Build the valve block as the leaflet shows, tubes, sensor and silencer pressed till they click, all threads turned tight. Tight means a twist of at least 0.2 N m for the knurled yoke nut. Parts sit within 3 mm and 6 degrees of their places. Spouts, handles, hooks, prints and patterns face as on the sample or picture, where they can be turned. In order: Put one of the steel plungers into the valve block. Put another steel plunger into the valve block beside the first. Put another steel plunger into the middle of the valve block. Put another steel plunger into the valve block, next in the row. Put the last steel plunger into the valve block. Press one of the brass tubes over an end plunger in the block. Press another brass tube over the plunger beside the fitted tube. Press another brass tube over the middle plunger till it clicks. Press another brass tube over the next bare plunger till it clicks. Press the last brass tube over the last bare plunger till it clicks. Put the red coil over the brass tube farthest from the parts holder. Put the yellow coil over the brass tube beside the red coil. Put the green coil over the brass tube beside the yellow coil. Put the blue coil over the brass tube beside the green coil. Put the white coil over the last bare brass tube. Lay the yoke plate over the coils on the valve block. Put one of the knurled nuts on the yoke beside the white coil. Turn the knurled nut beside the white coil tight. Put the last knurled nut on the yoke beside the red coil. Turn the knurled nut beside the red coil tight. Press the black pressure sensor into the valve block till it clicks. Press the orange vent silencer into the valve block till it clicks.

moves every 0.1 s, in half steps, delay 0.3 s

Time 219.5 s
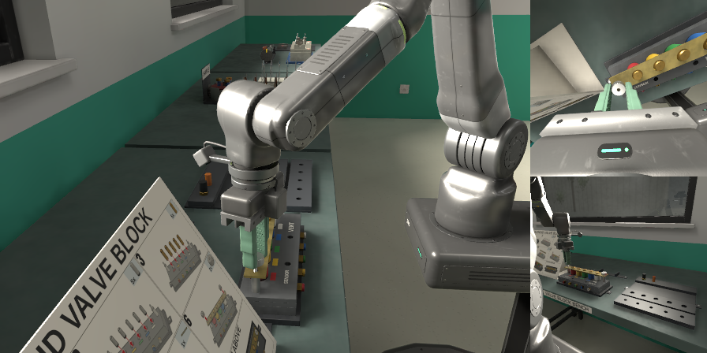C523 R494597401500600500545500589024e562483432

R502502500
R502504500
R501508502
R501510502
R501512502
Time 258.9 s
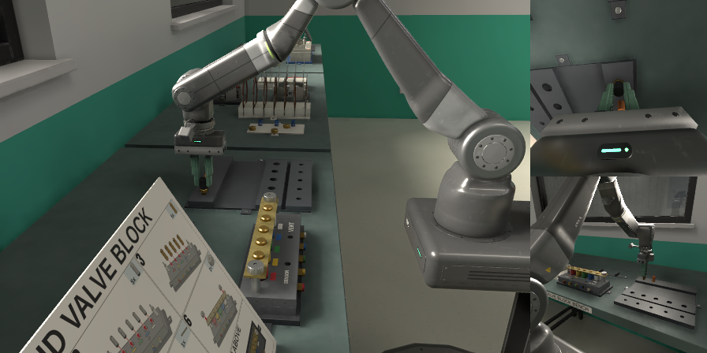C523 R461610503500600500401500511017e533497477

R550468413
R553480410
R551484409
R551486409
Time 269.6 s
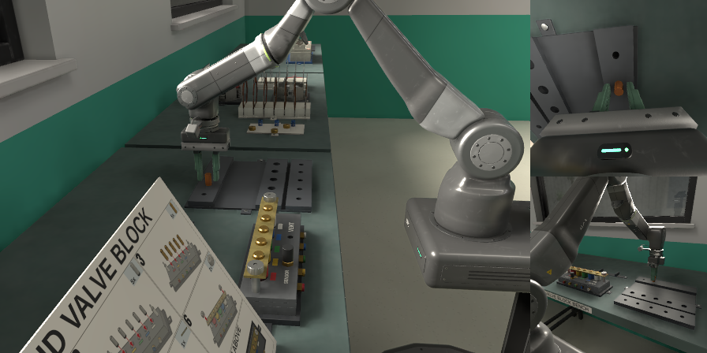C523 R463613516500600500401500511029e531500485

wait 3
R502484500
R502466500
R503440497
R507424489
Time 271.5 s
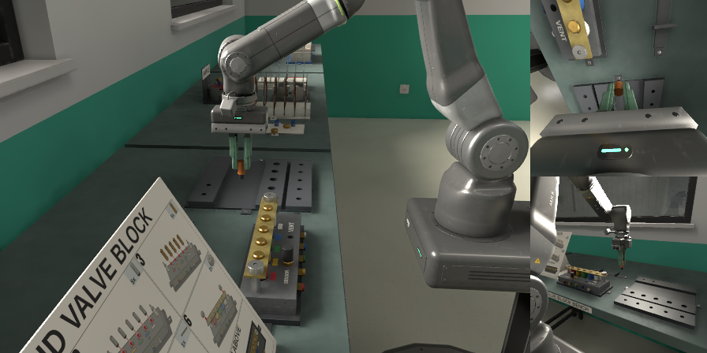C523 R486591480500600500401500511014e561476465

R559510409
R554526414
R542550436
R526564461
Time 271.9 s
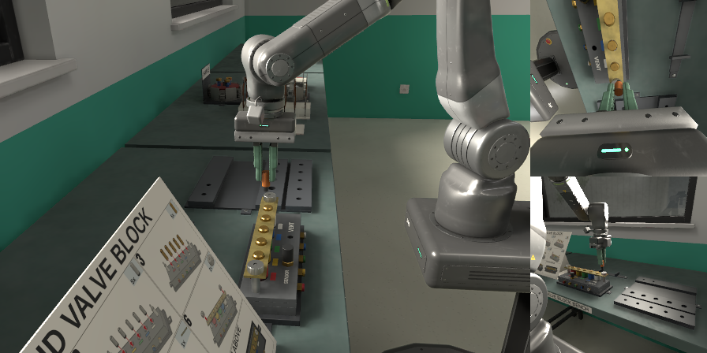C523 R500588456500600501401500511014e573472458

R511556482
R503536495
R502516500
hold
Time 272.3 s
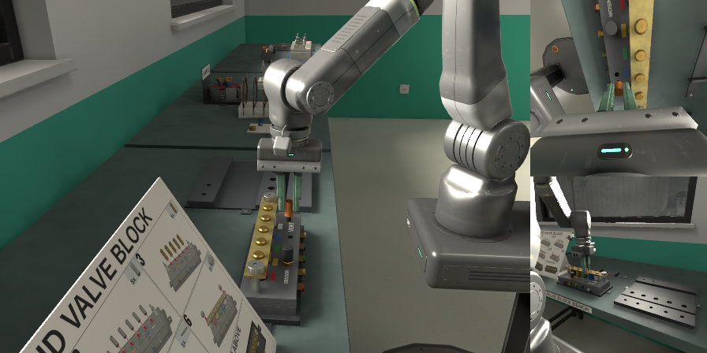C523 R510598442500600501401500511014e573473452

hold
hold
hold
R501500502
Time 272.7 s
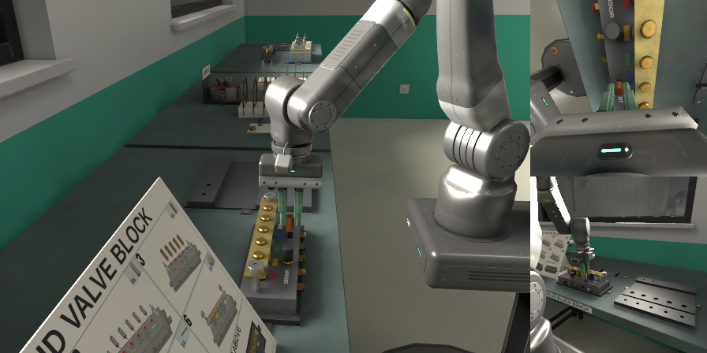C523 R510603441500600500401500511014e569474450

R501500504
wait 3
R502500500
R502504500
R502506500
R500506500
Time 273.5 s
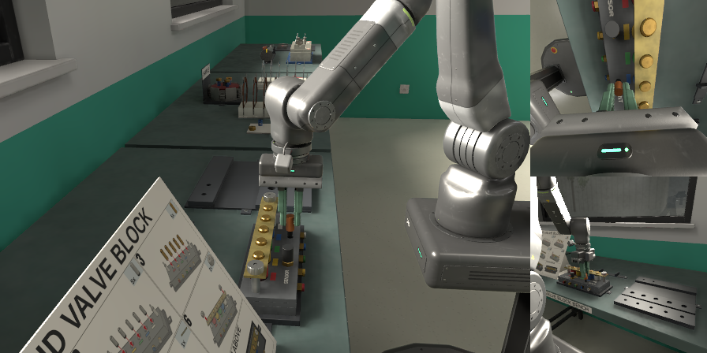C523 R510604441500600500401500511014e569474450

R500506500
R501506502
R501504502
hold
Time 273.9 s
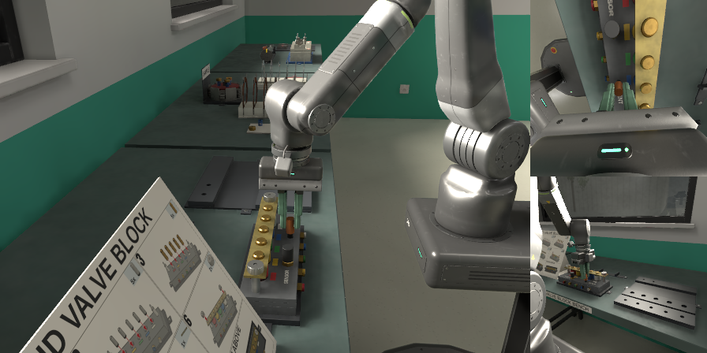C523 R510605441500600500401500511014e568475450

hold
R500504500
R500510500
R502512500
R501512502
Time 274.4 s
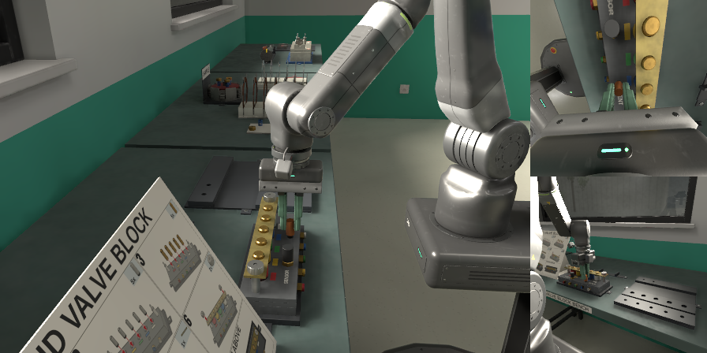C523 R510606441500600500401500511014e567475449

R501516502
R501522502
hold
hold
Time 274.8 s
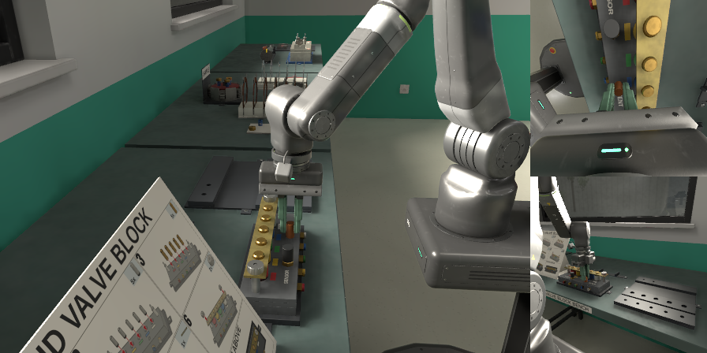C523 R510607441500600500401500511014e566476449

R500512502
R500504502
R500500502
R500496502
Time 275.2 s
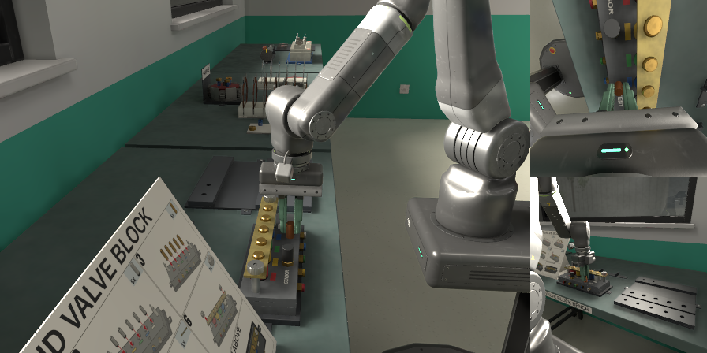C523 R510607441500600500401500511014e566476449

hold
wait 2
R500496502500500500510
R500496502500500500509
hold
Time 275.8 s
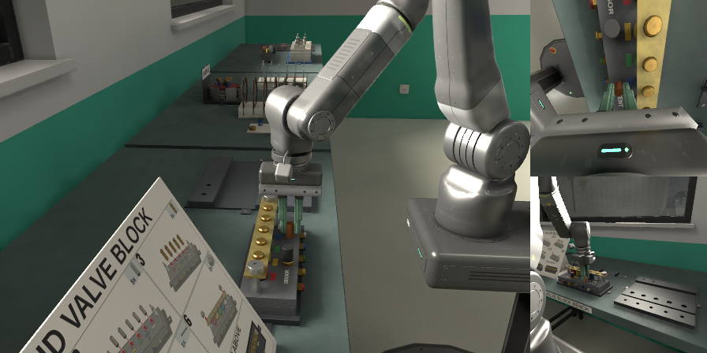C523 R510607441500600500401500511014e566476449

hold
hold
hold
hold
hold
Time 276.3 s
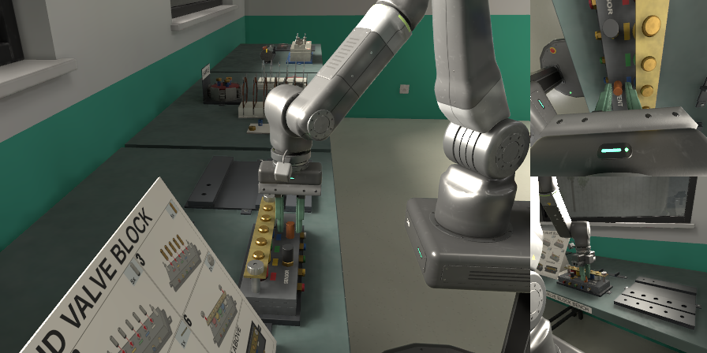C523 R510607441500600500401500511023e566475449

R502486500
R504472501500500502527
R504448501
R504428507500500500500
R511424531
R519428558
R525436576
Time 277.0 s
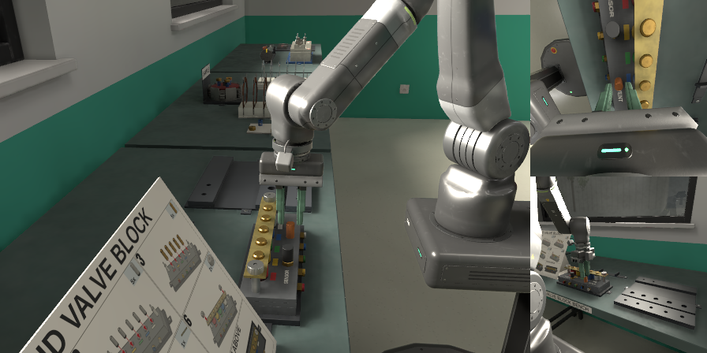C523 R510601441499600500401499511029e572473451

R529446583
R528458579
R524468570
R517484549
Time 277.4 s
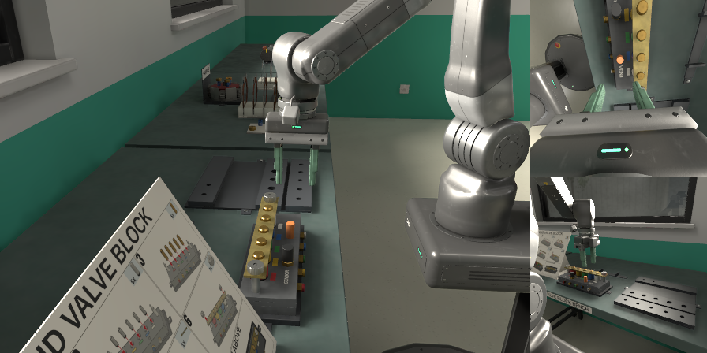C523 R513586450500600500401500511050e586468460

R511496529
R505500514
hold
hold
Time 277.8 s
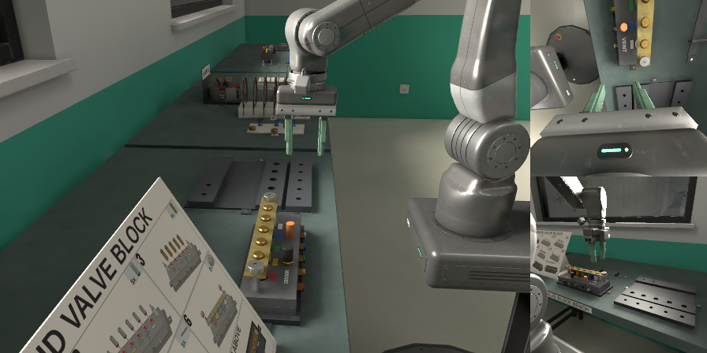C523 R518578466499600499401500511050e595466465

hold
R500500500
hold
R498502500
hold
R500500500
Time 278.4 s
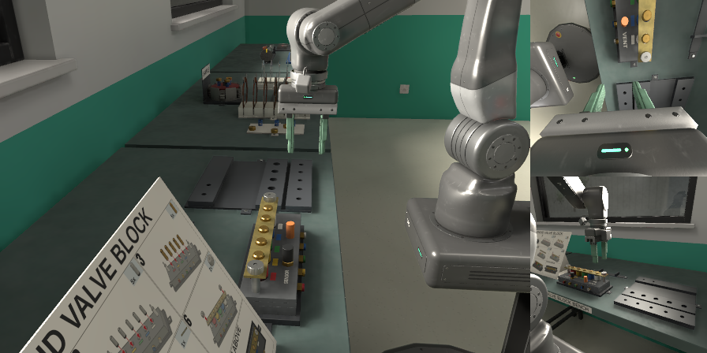C523 R519578469500600500401500511050e595466465

hold
hold
hold
hold
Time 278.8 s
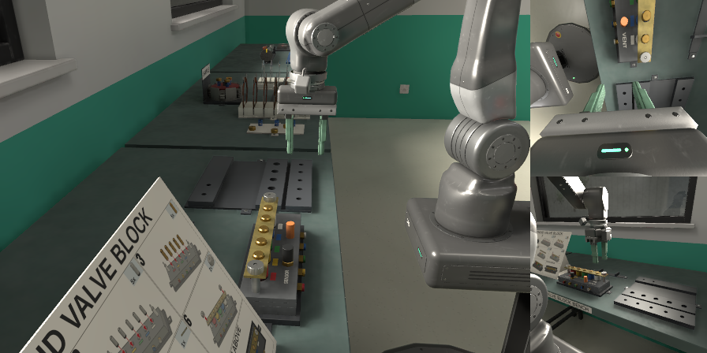C523 R519578469500600500401500511050e595466465

hold
hold
hold
hold
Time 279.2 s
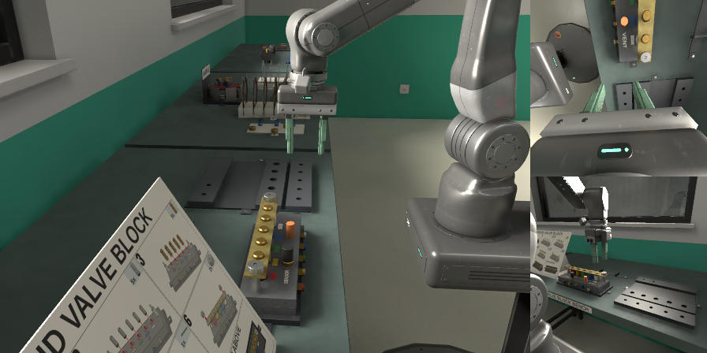C523 R519578469500600500401500511050e595466465

hold
hold
hold
hold
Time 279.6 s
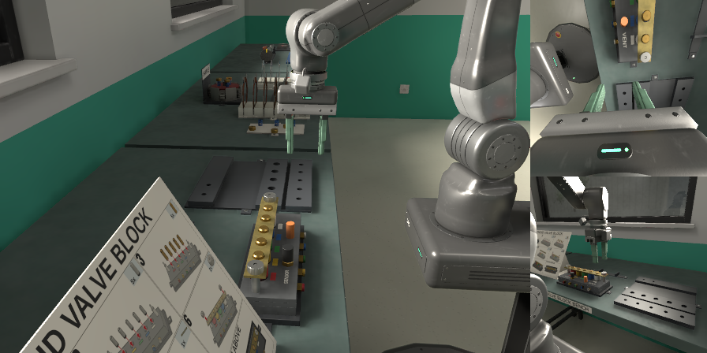C523 R519578469500600500401500511050e595466465

done
